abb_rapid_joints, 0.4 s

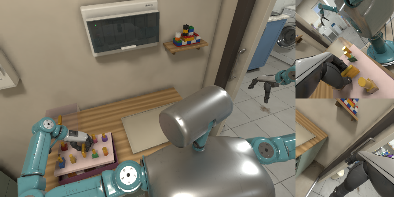R joints 134 96 -73 115 95 -98 20, 398 -463 256, 0 0 -100, 100 0 0, 96, tips 15 -12 123, 21 106 124, 4 106 125. L joints 121 101 -93 103 126 -94 -74, 357 452 110, 0 0 -100, -14 99 0, 9, tips 15 -34 124, 25 -56 126, 6 -58 125. Torso joints 175. Base. Camera -146 208 826, 74 -12 -66, -19 -98 -3
T_ROB_R: MoveAbsJ [134.2,96.2,-73.5,115.3,94.6,-97.8,19.5], vmax, fine, tool0;
T_ROB_R: g_MoveTo 96.0;
T_ROB_R: Set_thumb [15.1,-11.9,123.1];
T_ROB_R: Set_index [21.2,105.6,124.2];
T_ROB_R: Set_middle [4.0,106.2,125.3];
T_ROB_L: MoveAbsJ [121.2,100.7,-93.5,103.4,126.5,-93.9,-73.7], vmax, fine, tool0;
T_ROB_L: g_MoveTo 8.6;
T_ROB_L: Set_thumb [15.1,-33.6,124.0];
T_ROB_L: Set_index [25.0,-56.2,125.6];
T_ROB_L: Set_middle [6.0,-58.0,125.1];
Set_torso [175.4];
Set_base [0.0,0.0,0.0];

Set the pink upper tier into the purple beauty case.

T_ROB_R: MoveAbsJ [134.2,96.2,-73.5,115.3,94.6,-97.7,19.5], vmax, fine, tool0;
T_ROB_L: MoveAbsJ [121.0,100.8,-93.4,103.7,126.2,-93.5,-73.3], vmax, fine, tool0;
T_ROB_L: g_MoveTo 0.0;
T_ROB_L: Set_thumb [18.6,-53.5,116.4];
T_ROB_L: Set_index [21.9,-44.8,120.9];
T_ROB_L: Set_middle [5.6,-50.4,121.6];
Set_base [-0.1,0.1,0.0];
